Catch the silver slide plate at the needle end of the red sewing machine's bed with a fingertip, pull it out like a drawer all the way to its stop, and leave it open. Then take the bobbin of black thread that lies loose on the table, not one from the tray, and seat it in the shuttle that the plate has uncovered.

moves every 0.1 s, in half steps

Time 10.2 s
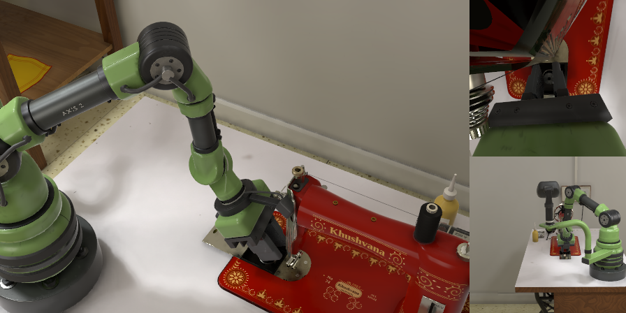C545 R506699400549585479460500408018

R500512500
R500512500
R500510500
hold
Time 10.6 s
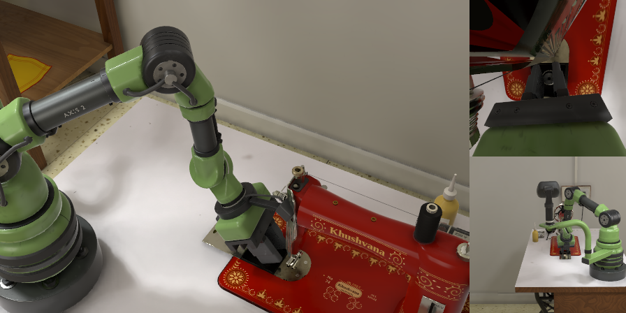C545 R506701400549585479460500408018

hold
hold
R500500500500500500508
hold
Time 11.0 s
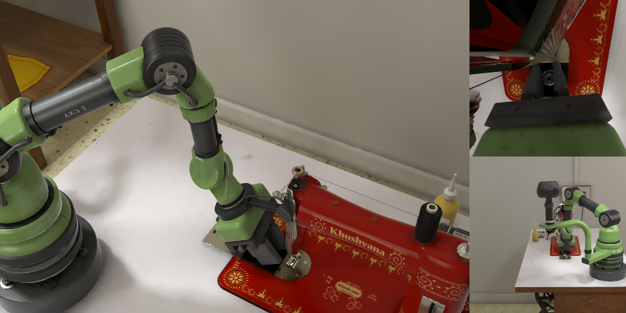C545 R505701400549585479460500408026

R500498500
R498488501
R493476504
R481462507
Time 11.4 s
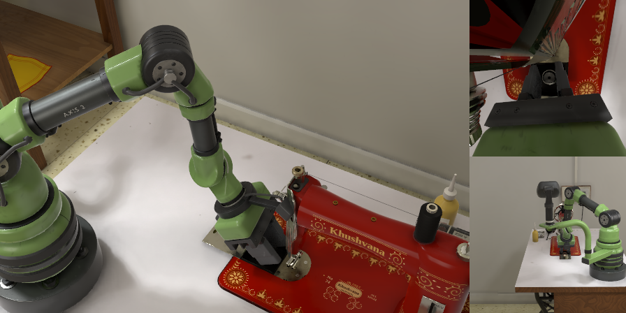C545 R505700400549585479460500408026

R468448512500500500540
R452432520500500500540
R439420525500500500540
R435416527500500500524
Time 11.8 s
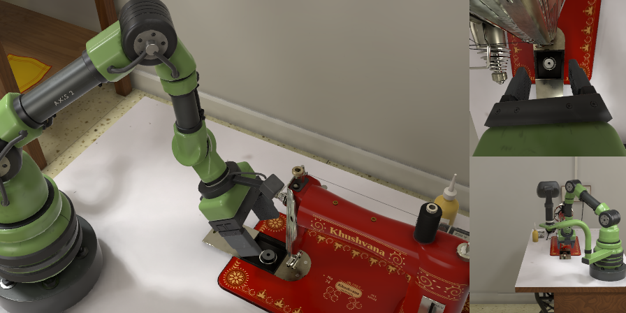C545 R499690403549585479460500408075

R437420526
R448434521
R461452516
R478472509
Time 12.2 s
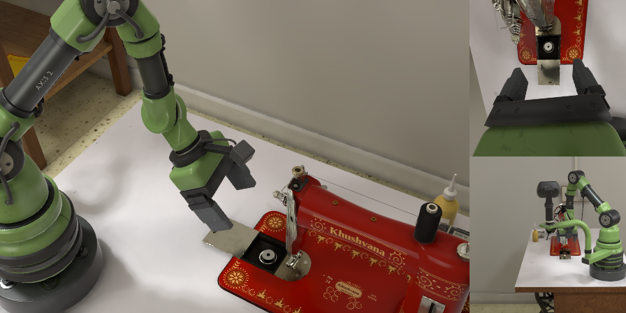C545 R490678407549585479460500408080

hold
hold
hold
hold
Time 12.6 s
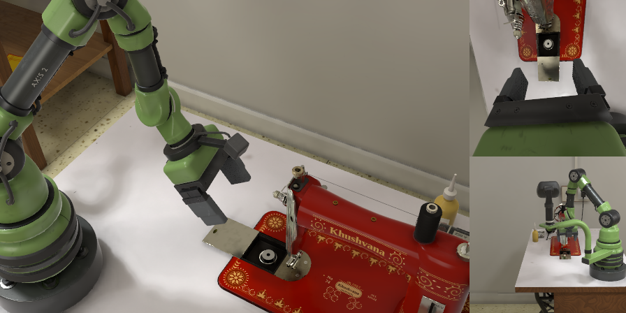C545 R488677407549585479460500408080

hold
hold
hold
hold
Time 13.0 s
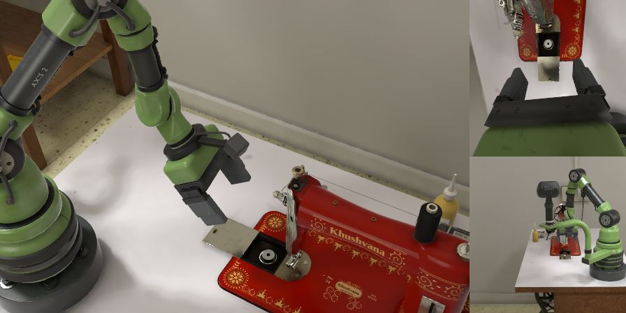C545 R488677407549585479460500408080

hold
hold
hold
hold
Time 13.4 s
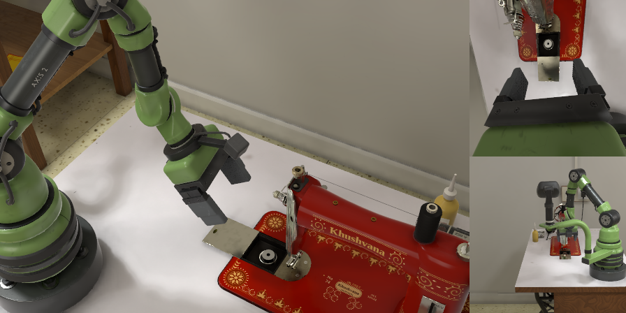C545 R488677407549585479460500408080

done
